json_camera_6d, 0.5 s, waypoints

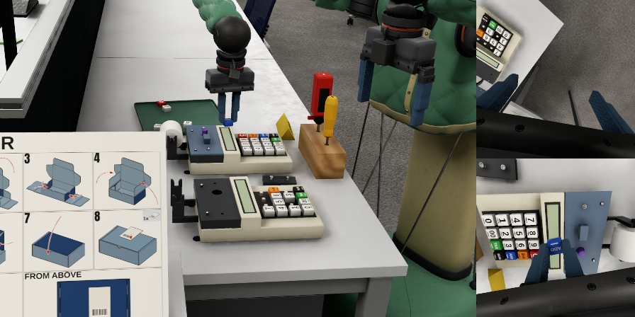R -25 -103 1582, -5 90 43, -94 10 -32, 21. L 249 -87 1049, -5 90 43, 55 38 -74, 110. Base. Camera 711, 5 -90 -43
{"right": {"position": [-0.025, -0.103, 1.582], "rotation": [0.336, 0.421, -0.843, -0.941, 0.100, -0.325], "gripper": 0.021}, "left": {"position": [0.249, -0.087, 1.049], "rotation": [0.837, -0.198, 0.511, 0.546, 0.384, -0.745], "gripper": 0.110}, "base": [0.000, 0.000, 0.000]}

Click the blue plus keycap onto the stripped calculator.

{"right": {"position": [0.040, -0.055, 1.489], "rotation": [0.798, 0.292, -0.528, -0.601, 0.320, -0.732], "gripper": 0.000}, "left": {"position": [0.249, -0.088, 1.049], "rotation": [0.837, -0.196, 0.512, 0.546, 0.382, -0.746], "gripper": 0.110}, "base": [0.000, 0.000, 0.000]}
